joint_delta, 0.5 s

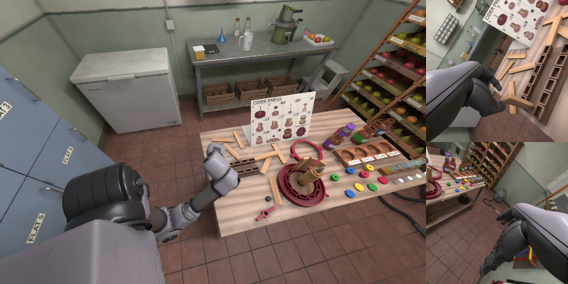R joints 32 93 125 89 -85 35, 423 -451 501, 0 0 -100, 100 0 0, 96, tips 15 -12 123, 26 105 124, 5 106 125, -16 106 122, -40 102 103. L joints -2 -5 132 -43 -101 24, 343 365 182, -11 19 -97, -65 -76 -8, 14, tips 14 -26 125, 22 -66 126, 5 -44 74, -11 -40 66, -27 -38 59. Torso joints 785. Base. Head 65 54. Camera 190 66 789, 24 53 -81, 91 -42 0

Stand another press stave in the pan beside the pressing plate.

R498503500501504500500 L467498475507545538499t501500500i500501500m500501500r500499500l500500500 B500500500
